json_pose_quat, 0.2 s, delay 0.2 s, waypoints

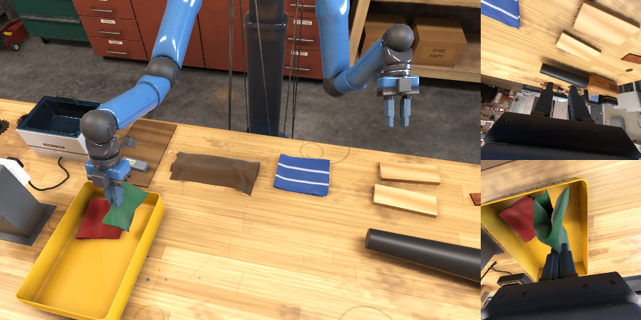R 765 -299 1047, 28 -4 -96, 10 100 -1, 6. L 461 423 1115, 70 12 -71, -17 98 0, 30. Camera 1181 131 1799, -61 -13 -78, -16 99 -4
{"right": {"position": [0.765, -0.299, 1.047], "rotation": [0.140, 0.048, 0.989, -0.012], "gripper": 0.006}, "left": {"position": [0.461, 0.423, 1.115], "rotation": [0.382, -0.081, 0.920, 0.032], "gripper": 0.030}}

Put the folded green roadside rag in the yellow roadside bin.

{"right": {"position": [0.765, -0.301, 1.032], "rotation": [0.163, 0.046, 0.985, -0.012], "gripper": 0.007}, "left": {"position": [0.461, 0.423, 1.114], "rotation": [0.379, -0.082, 0.921, 0.035]}}
